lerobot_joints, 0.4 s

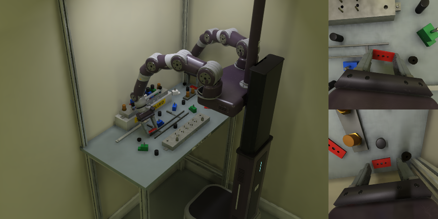R joints 19 87 8 50 1 35 69, 533 -349 37, 0 0 -100, 100 2 0, 72. L joints 9 79 17 63 -4 47 -20, 400 256 43, -44 -2 -90, 21 97 -13, 57. Torso joints 931. Base. Camera -790 1575 1382, 53 -64 -56, -77 -64 0
{"right_j1.pos": 19.0, "right_j2.pos": 86.6, "right_j3.pos": 8.4, "right_j4.pos": 50.1, "right_j5.pos": 0.5, "right_j6.pos": 34.9, "right_j7.pos": 69.5, "right_grip.pos": 77, "left_j1.pos": 9.4, "left_j2.pos": 78.6, "left_j3.pos": 16.9, "left_j4.pos": 63.1, "left_j5.pos": -4.0, "left_j6.pos": 47.1, "left_j7.pos": -20.0, "left_grip.pos": 61, "t1.pos": 930.6, "forward.pos": 0.0, "left.pos": 0.0, "turn_left.pos": 0.0}

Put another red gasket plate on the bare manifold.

{"right_j1.pos": 19.0, "right_j2.pos": 86.6, "right_j3.pos": 8.5, "right_j4.pos": 50.1, "right_j5.pos": 0.5, "right_j6.pos": 34.8, "right_j7.pos": 69.4, "right_grip.pos": 77, "left_j1.pos": -1.3, "left_j2.pos": 56.7, "left_j3.pos": 31.9, "left_j4.pos": 88.7, "left_j5.pos": 0.1, "left_j6.pos": 17.2, "left_j7.pos": -42.4, "left_grip.pos": 50, "t1.pos": 930.5, "forward.pos": 0.2, "left.pos": 0.1, "turn_left.pos": 0.0}
